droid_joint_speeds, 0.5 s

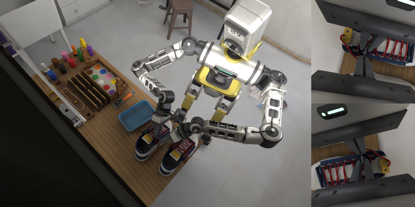R joints 51 45 -51 120 41 -83 -24, 502 -159 929, 63 14 -77, 78 -17 61, 10. L joints 92 12 -101 90 64 -42 -18, 515 -120 924, 44 -54 -72, -78 17 -60, 3. Torso joints 370. Base. Camera 824 -43 1859, -45 -20 -87, -49 87 5

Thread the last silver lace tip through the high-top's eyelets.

[-0.07, 0.14, 0.13, 0.09, 0.19, 0.18, -0.08, 0.88, 0.15, -0.12, -0.06, 0.03, -0.08, -0.45, 0.26, 1.00, 0.000, 0.000, 0.000, 0.000]
